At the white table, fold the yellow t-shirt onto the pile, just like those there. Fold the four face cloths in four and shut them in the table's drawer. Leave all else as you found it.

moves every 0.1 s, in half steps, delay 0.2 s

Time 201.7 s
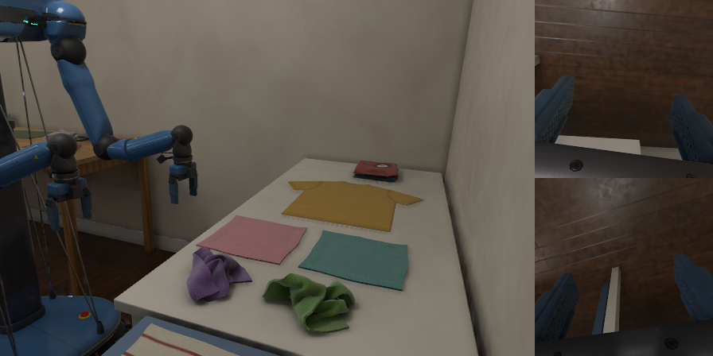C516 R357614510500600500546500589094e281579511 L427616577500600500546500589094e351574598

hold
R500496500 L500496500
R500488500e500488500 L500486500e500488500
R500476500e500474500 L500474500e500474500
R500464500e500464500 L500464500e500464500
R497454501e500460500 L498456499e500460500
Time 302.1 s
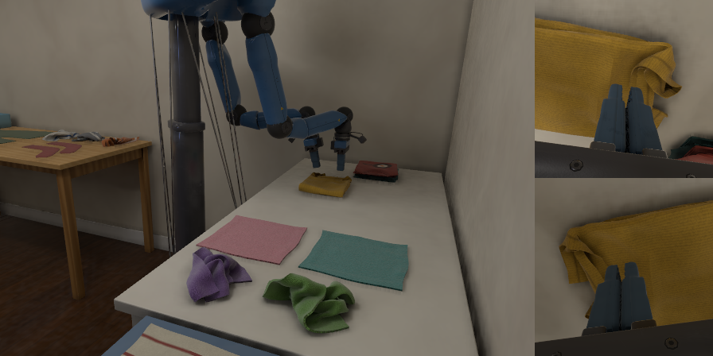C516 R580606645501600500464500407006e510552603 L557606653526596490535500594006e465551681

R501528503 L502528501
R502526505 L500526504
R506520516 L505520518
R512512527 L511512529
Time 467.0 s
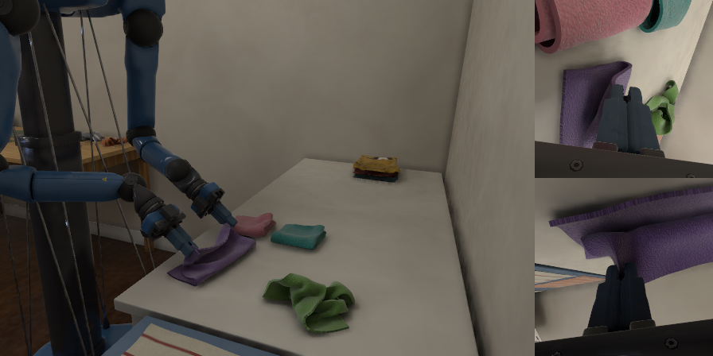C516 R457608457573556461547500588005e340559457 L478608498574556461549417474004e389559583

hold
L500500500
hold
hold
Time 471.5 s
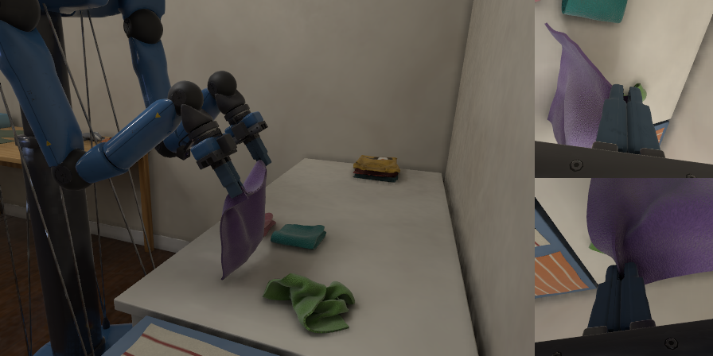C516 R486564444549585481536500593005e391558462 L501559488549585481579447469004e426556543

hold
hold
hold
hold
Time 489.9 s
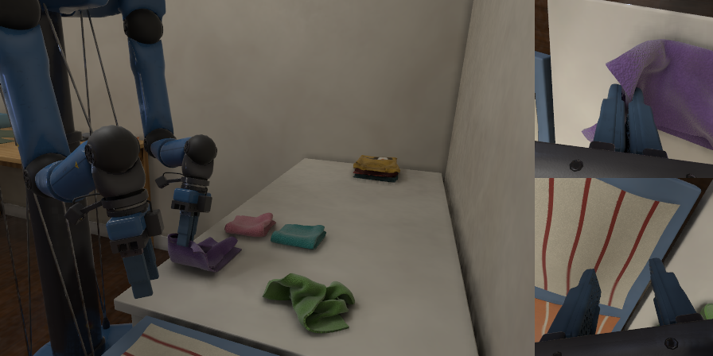C516 R452588388518598493488509599050e386557444 L453602458485592463536540584007e417559546

L513496530473498512500
L516504538471500511500
L516504542471500511500
L516502541473500512500
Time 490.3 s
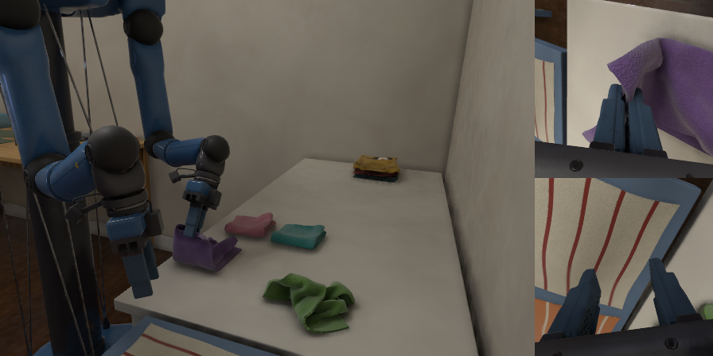C516 R452588388518598493488509599050e386557444 L456601464478581445532559574007e413561555

L511502523483500508500
hold
hold
L498500499500500500500
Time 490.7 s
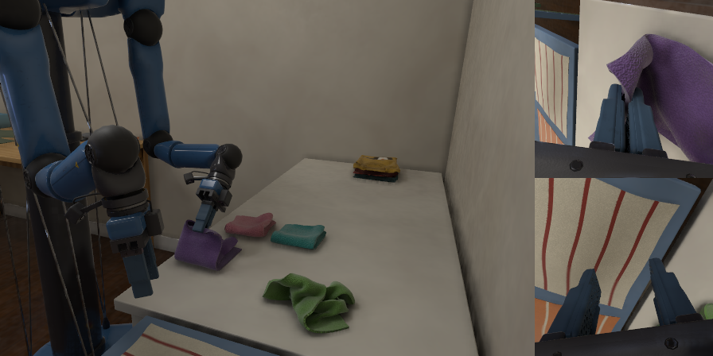C516 R452588389518598493488509599050e386557444 L459601471473569433527572564007e411561558

hold
hold
hold
hold
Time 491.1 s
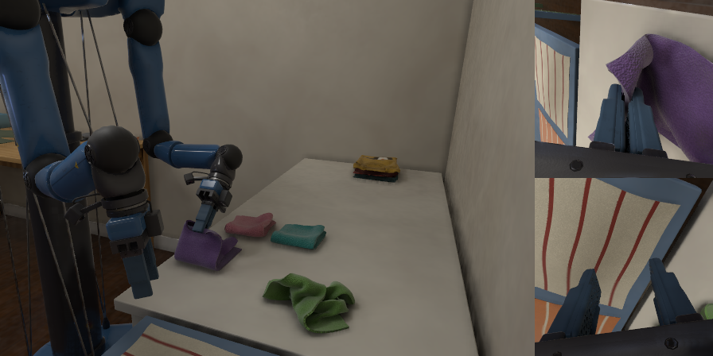C516 R452588388518598493488509599050e386557444 L459601471473570433528572564007e411561559

hold
L508506512492500503500
L514512526487498505500
L514514531484498506500
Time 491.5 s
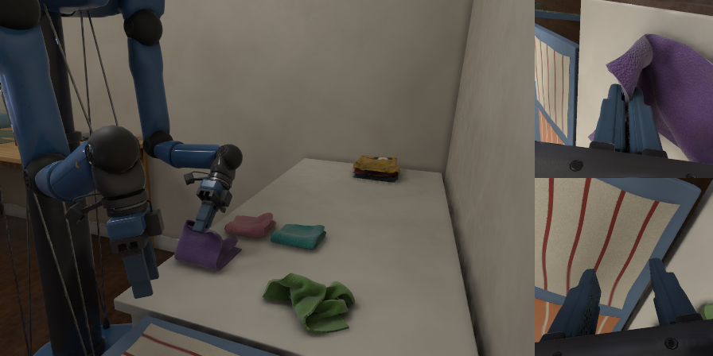C516 R452588388518598493488509599050e386557444 L460602472473568432527573562007e411561559

L514514531484498506500
L513518528489498504500
L511524525492500503500
L510524522
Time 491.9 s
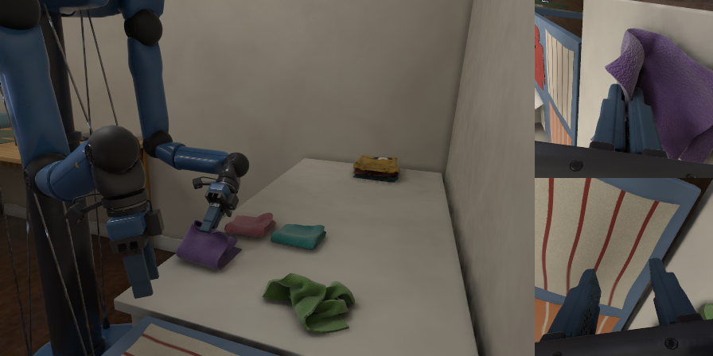C516 R452588388518598493488509599050e386557444 L463605478472560425523580555007e410562561

L511522518495500502500
L506514511
hold
hold
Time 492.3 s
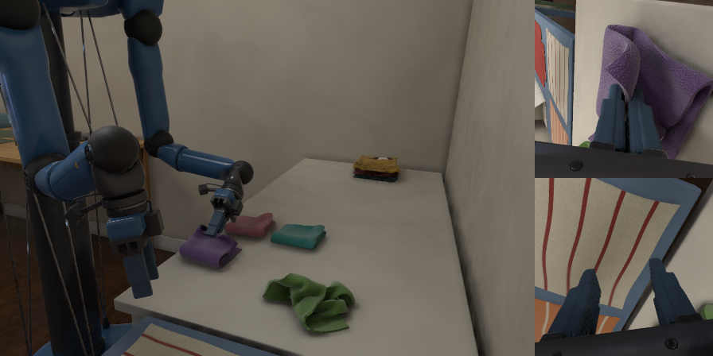C516 R452588388518598493488509599050e386557444 L465610483470556423522583552007e411562561

L500498500
hold
L500500500500500500506
L500500500
L500498500500500500519
hold
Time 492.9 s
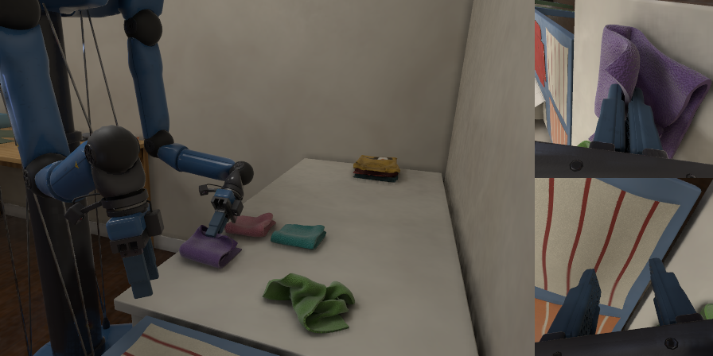C516 R452588388518598493488509599050e386557444 L465610483471557423522582552007e411562561

L502496505
L509490524
L517484543500500500504
L520480551
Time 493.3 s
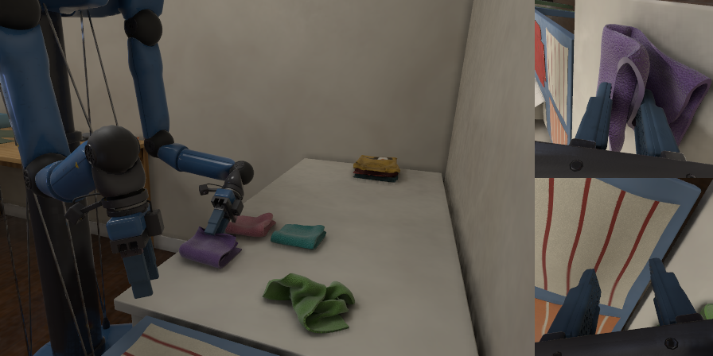C516 R452588388518598493488509599050e386557444 L465609484471557423522582552026e411562561

L519480549502500501503
L513476528511500496500
L507472508522500490504
R498500499 L504472500529500489500
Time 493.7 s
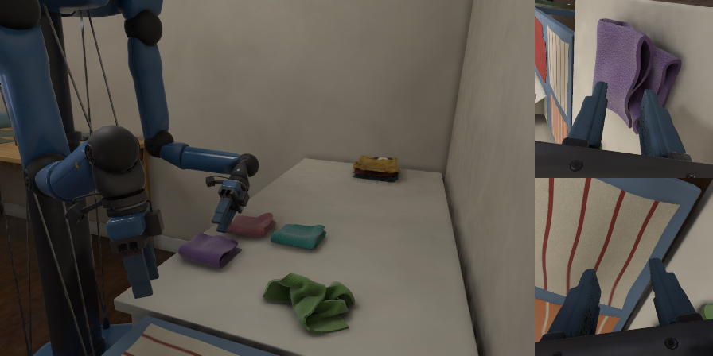C516 R452588388518598493488509599050e386557444 L470605494471558424522582553033e411562562

L504472500529500489504
L504470500529500489500
L504468500529502489504
L505468503527502488500
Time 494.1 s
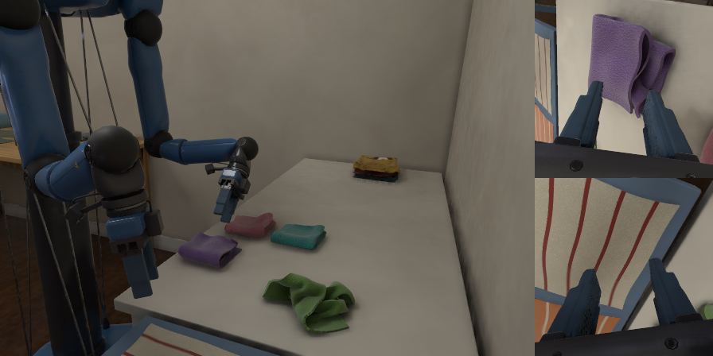C516 R452588388518598493488509599050e386557444 L471599495476575438528566569041e411562561

L505472503525500489500
L503482499516500494500
L500494500
hold
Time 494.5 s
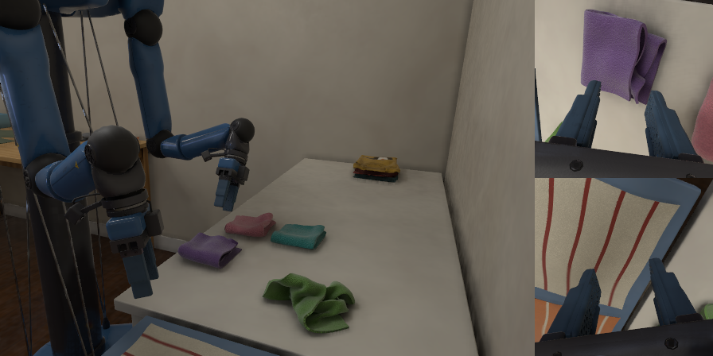C516 R452588388518598493488509599050e386557444 L472593495482586453533550580045e414561559

hold
hold
hold
hold
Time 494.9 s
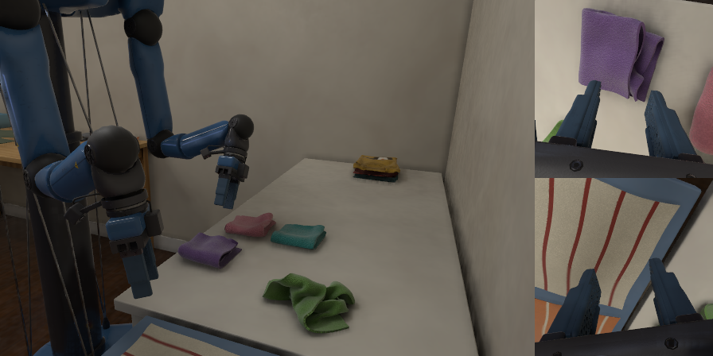C516 R452588388518598493488509599050e386557444 L472592495483588455534548581045e414561558

B502499499
B503498499
hold
hold
B501499499
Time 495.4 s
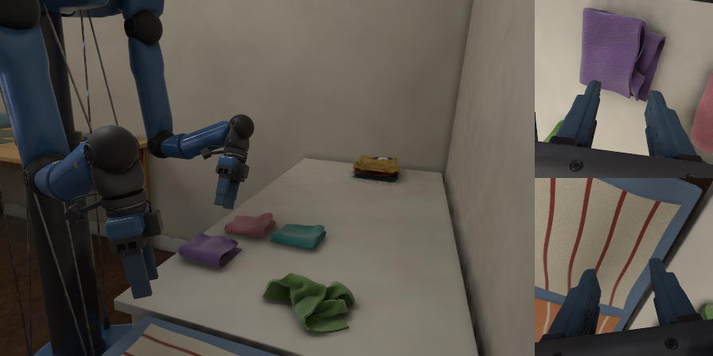C516 R452588388518598493488509599050e387557443 L472592494483588455534548581045e415561558

B502499498
B503498498
B504498498
B504497498
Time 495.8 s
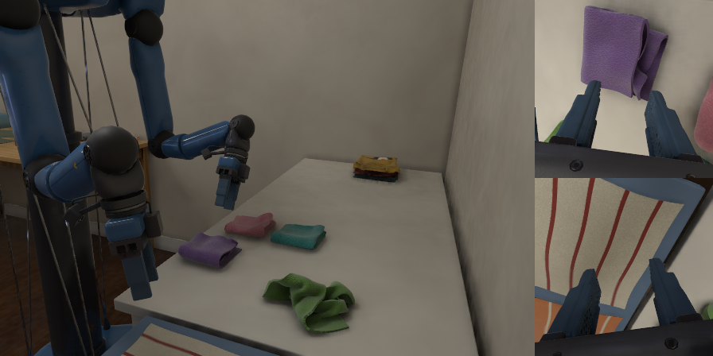C516 R452588387518598493489509599050e387557442 L472592493483588455534548581045e416561557

L501500498 B505497498
B506496498
B506496497
B506496496
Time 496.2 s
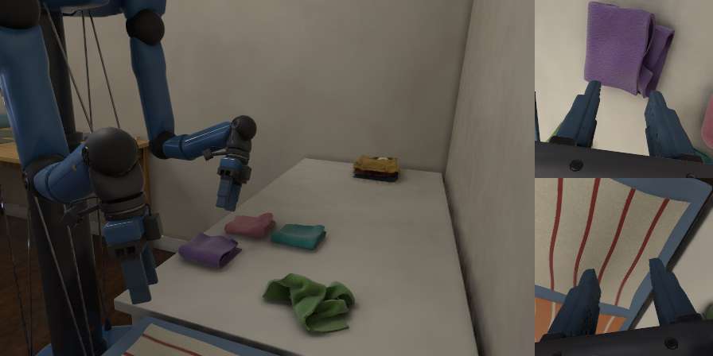C516 R453588384518598493489509599050e388557440 L474592490482588455534548581045e418561554

B507496496
B508495496
B508494496
B508494496
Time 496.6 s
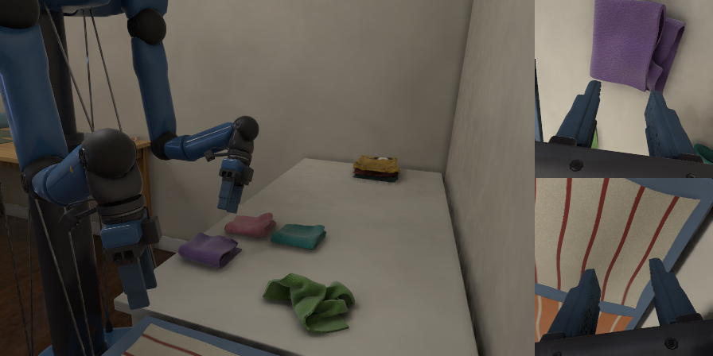C516 R454588380518598493490509599050e389557437 L476592486482588455535548580045e420561551

B509495496
B509495496
B509494496
B508494496
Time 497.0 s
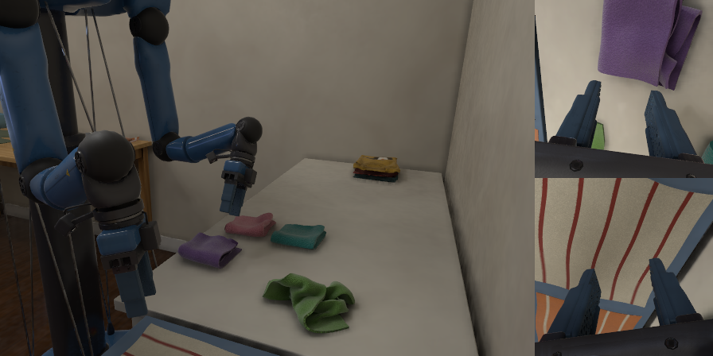C516 R454588375518598493492509599050e391557433 L478592481481588456536548580045e423561546

B509494496
B509495495
B509495495
B508495496
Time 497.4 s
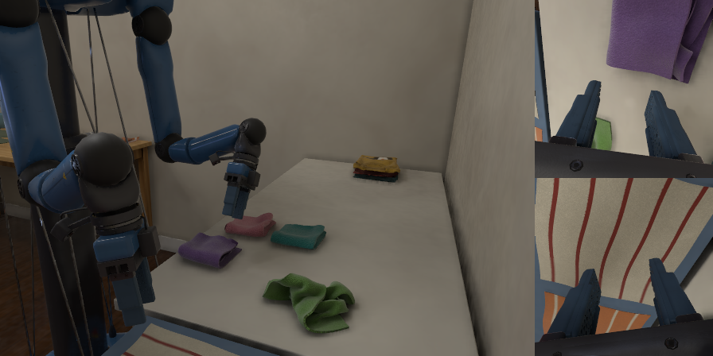C516 R455588370518598492493509599050e392557428 L480592476481588456537548579045e426561542

B508494497
B507495496
B507495496
B507496497
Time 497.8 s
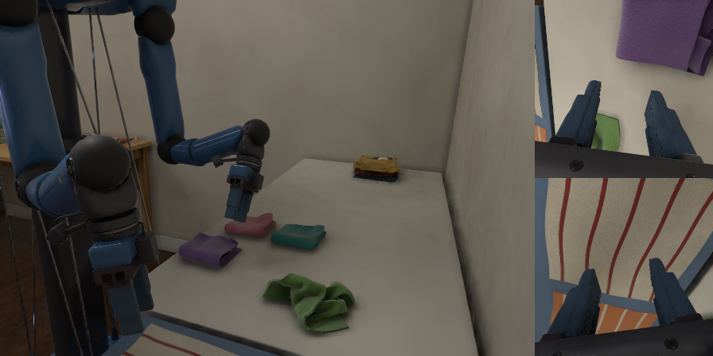C516 R456588366518598492494509599050e394557425 L482592471480588456538548579045e429561537

B506496497
B505497497
B505497497
B505497498
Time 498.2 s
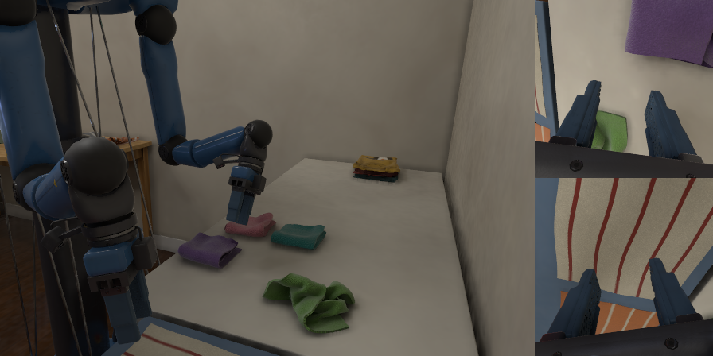C516 R456588362518598492495509599050e394557422 L484592467480588456539548578045e431561534

B504497498
B503498499
hold
B501499499
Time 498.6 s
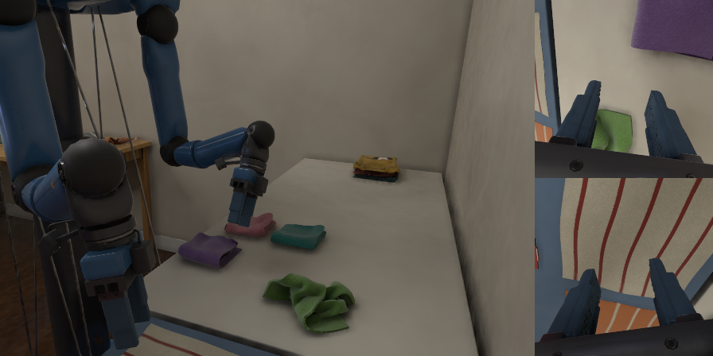C516 R457588359518598492496509600050e395557420 L485592464479588457540548578045e432561532

hold
hold
hold
hold
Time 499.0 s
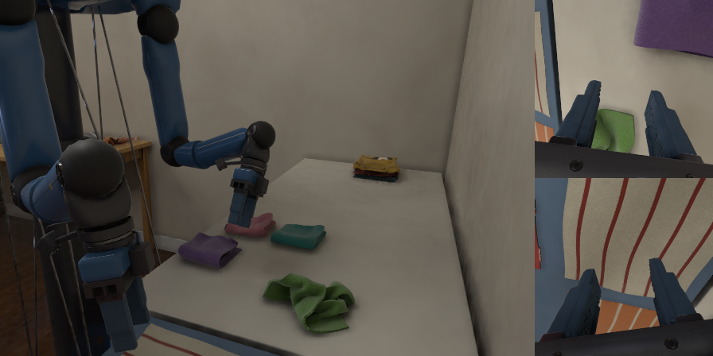C516 R456588359518598492496509600050e395557419 L485592463479588457540548578045e432561532

hold
hold
hold
hold
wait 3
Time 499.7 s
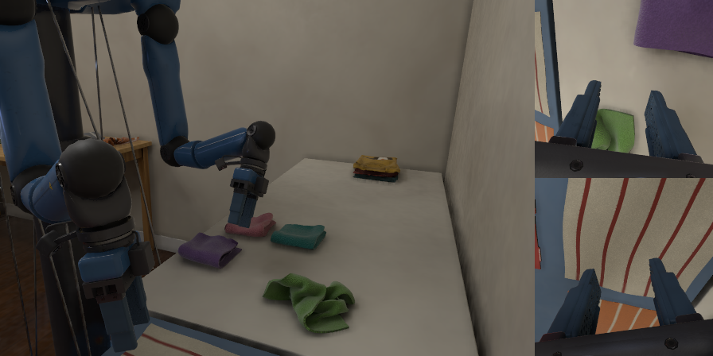C516 R456588359518598492496509600050e395557419 L485592463479588457540548578045e432561532

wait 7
R510498502502492501500 L509500495503510495500
R522498506504484502500 L517502488503520488500
R526498505504482500500 L520504485504524486500
R526498505504482500500 L522504486504524486500
R526498505504482502500 L522502486504524486500
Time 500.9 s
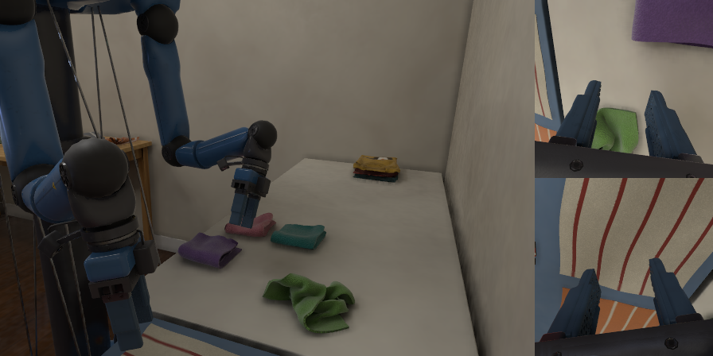C516 R459588360517598495488507599050e398556417 L487592462480590460550544574045e436560529

R524498505504482502500 L519502487504524486500
R524496505504482500500 L519502487504524486500
R523498506504482500500 L521502488503522488503
R523498506502482501500 L521504488503524488500
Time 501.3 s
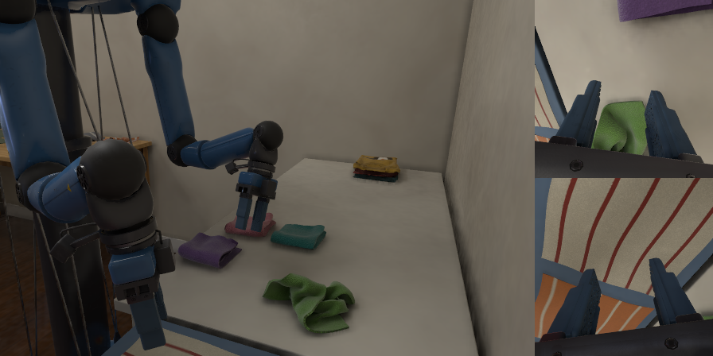C516 R465588361517599500475504597050e402553414 L492593459482593467567536564045e441559524

R523498506504484502500 L520502485504524486500
R526498505504484500500 L520502485504524486500
R526498505504482500500 L522502486504522486500
R524496505504482500500 L521502488502522486500
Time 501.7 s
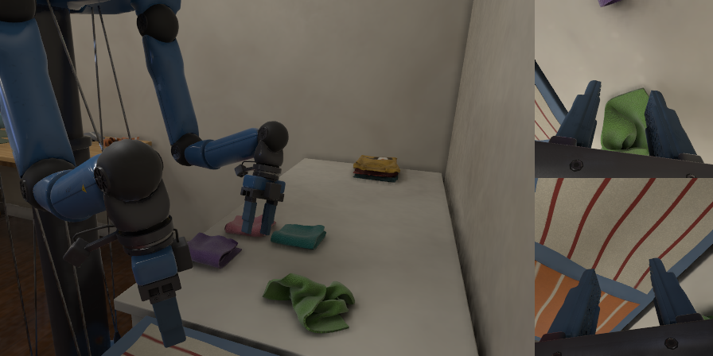C516 R471587362516599506462501592050e406551412 L496594456486595472581527552048e445557520

R522496506504482500500 L519502487504524486500
R520496509503480497500 L515508487505524489500
R518498513504480495500 L511510485506524492500
R517498515506480496500 L507514485507526494500
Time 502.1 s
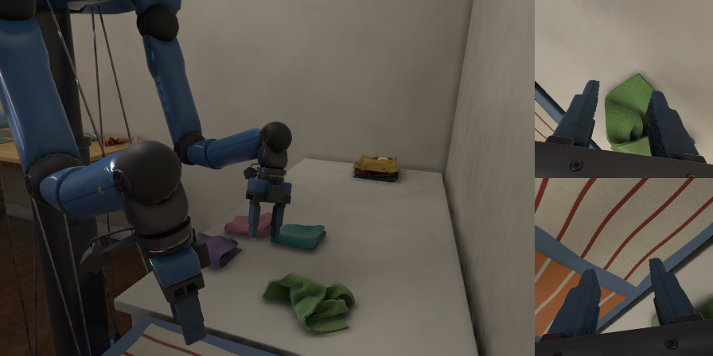C516 R476587363515598511449498586050e410548409 L501595452491597478592517536048e448555516

R515498516507478494500 L507512485507526494500
R515498516507478494500 L509514486507524494500
R516498514507480494500 L509512486507524494500
R516496514507480494500 L507512485508526493500
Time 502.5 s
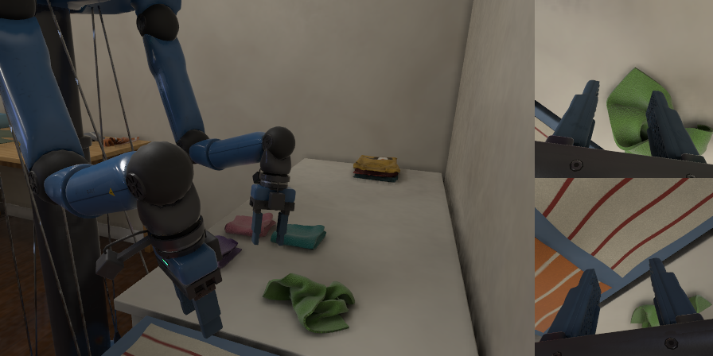C516 R480587367516597518435496576050e413547408 L503598449492598484598511518048e450553512

R515498516506478496500 L507512485506526492500
R515498516506478496500 L509514486505524494500
R516498514507480494500 L509512486507524494500
R516498514507480494500 L509512484507524494500
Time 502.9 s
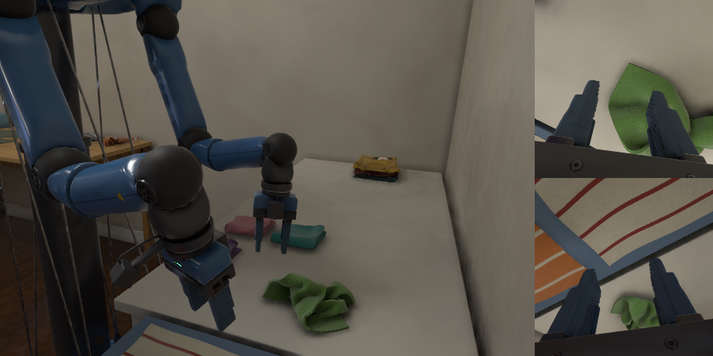C516 R483587370516595526423495564050e415544406 L505601446494599491600506499048e452551507

R516496514507478494500 L509514486508524493500
R516496514507478494500 L509512486508526493500
R513498515506482496500 L509510486505524494500
R507498508503490497500 L504506491503514497500
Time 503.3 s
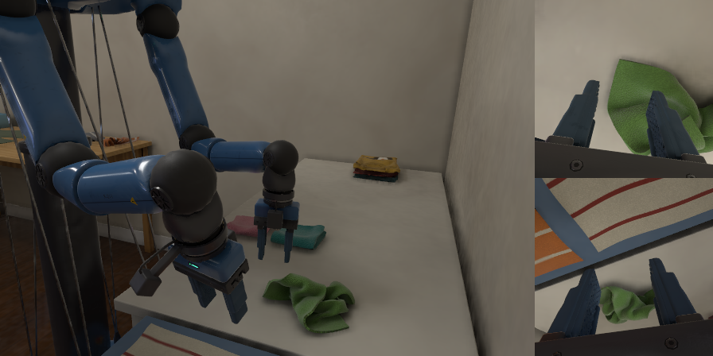C516 R487586373515593533414495550050e418542405 L507604443498600498598502480048e454548503

R503498503501496498500
hold
hold
L510536498498498499500
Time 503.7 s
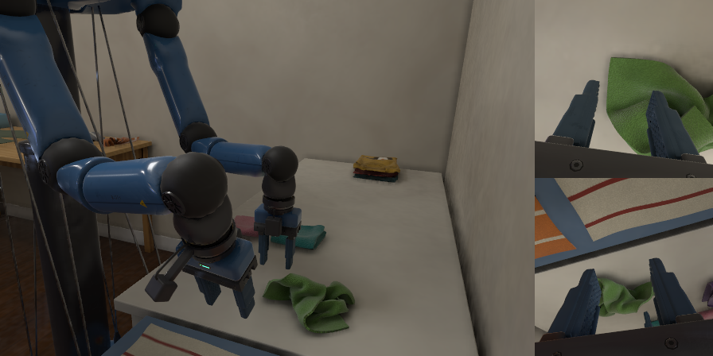C516 R489586375514592537410496544050e420541404 L508606441500600500596501472048e455547501

L518570495498496499500
L512558497498496499500
L504532500
L502518501
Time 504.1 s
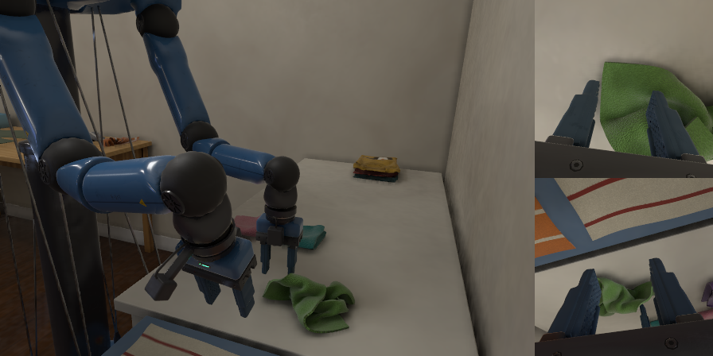C516 R488586375514592537410496544050e419541404 L510615441500600500596500473048e457545500

L499514502
L499508502
hold
L500500500
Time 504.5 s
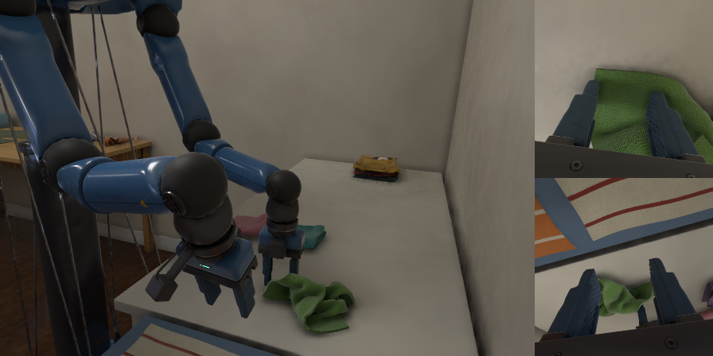C516 R488586375514592537410496544050e419541404 L510619441500600499596499474048e457545499

hold
hold
L500504500
L500506500
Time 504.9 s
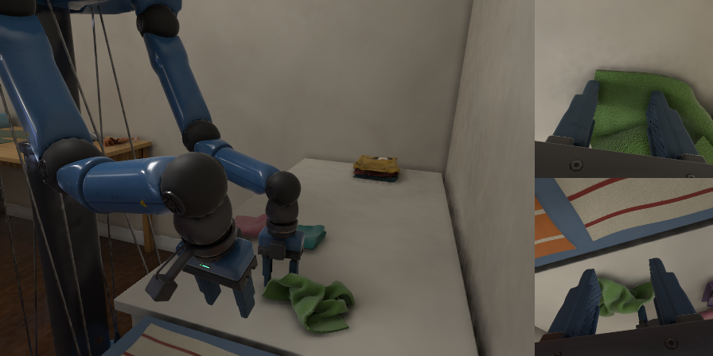C516 R489586375514592537410496544050e419541404 L510619441500600499596499474048e457545499

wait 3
L500504500
hold
L499502502500500500494
hold
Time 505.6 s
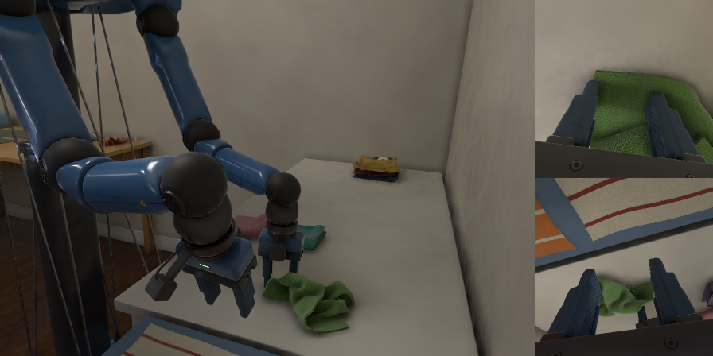C516 R488586375514592537410496544050e419541404 L510620441500600499597499474048e458544499

L500504500500500500494
hold
hold
hold
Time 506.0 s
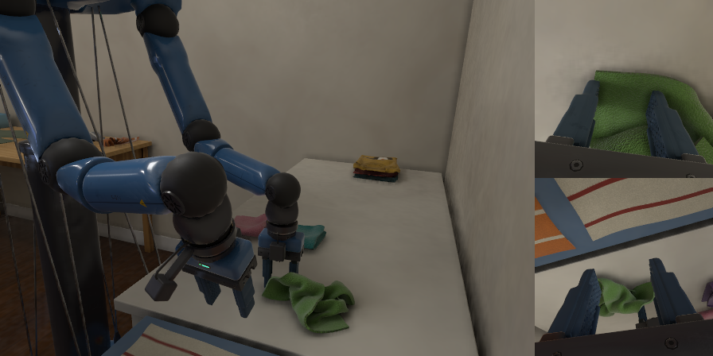C516 R488586375514592537410496544050e419541404 L510620441501600499597499474043e457545499

L497504501502500501491
hold
hold
hold
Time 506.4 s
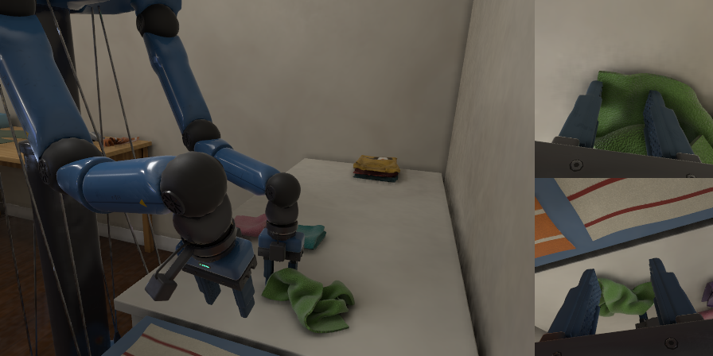C516 R488586375514592537410496544050e420541404 L510620441501600499597499474042e458544499

hold
hold
L499504502500500500493
hold
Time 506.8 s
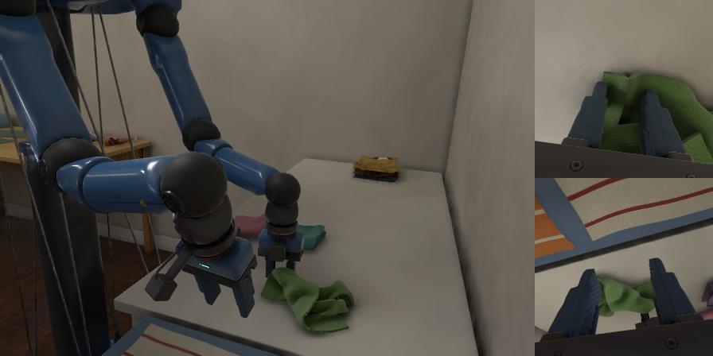C516 R488586375514592537410496544050e419541404 L510620441501600499597499474033e458544499

hold
hold
L499504502499500502492
hold
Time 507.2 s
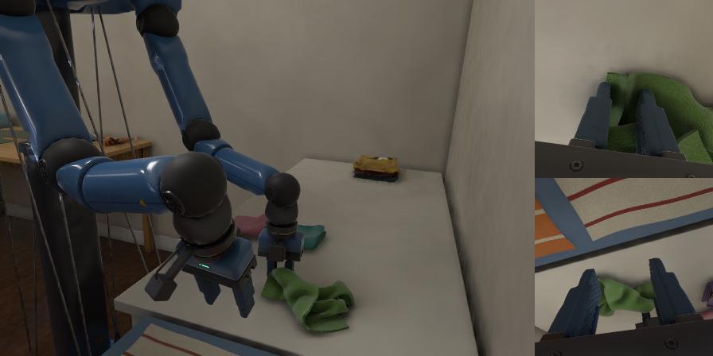C516 R488586375514592537410496544050e419541404 L510620440501600499597499474027e457544499

hold
hold
L499504502502500501492
hold
hold
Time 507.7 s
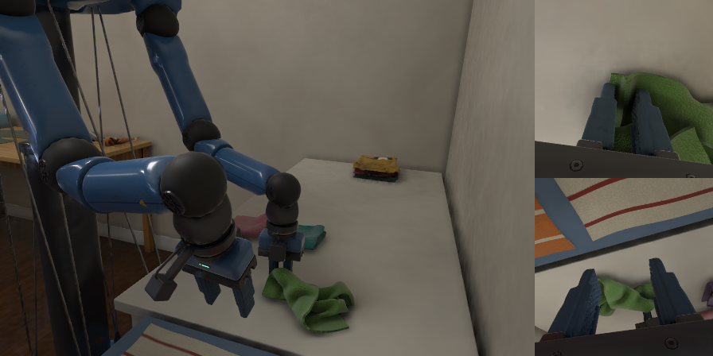C516 R488586375514592537410496544050e419541404 L510620440501600499597499474014e458544499

hold
L497504501500500500494
L497506501500500500494
hold
